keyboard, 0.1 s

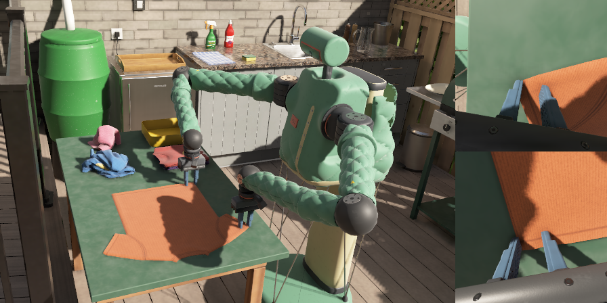R -94 1041 1813, 0 100 0, -91 0 -41, 32. L 135 1041 1515, 0 100 0, -91 0 -41, 26. Base. Camera 1856, 3 44 90, 100 -7 0

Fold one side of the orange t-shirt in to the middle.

R> a1 x8 L> a2 x8
